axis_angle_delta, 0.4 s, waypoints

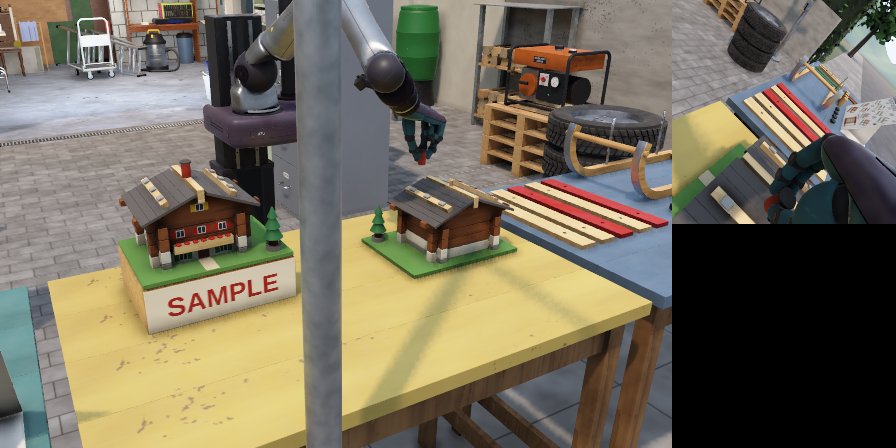R 563 185 238, -3 11 -99, -22 97 11, 8, tips 15 36 124, 23 58 125, 5 61 125, -10 43 56, -22 42 51. Base. Camera 1628 -613 616, -81 44 -38, 48 88 0

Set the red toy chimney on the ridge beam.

position: 2.5 7.1 -1.9; rotation: 0.00 -0.01 1.00 16.1; gripper: 0.0; thumb: 0.1 2.0 -0.8; index: -0.2 -0.7 -0.3; middle: 0.0 -1.1 -0.5; ring: 0.0 0.0 0.0; little: 0.1 -0.1 0.1
base: 0.0 0.0 0.0
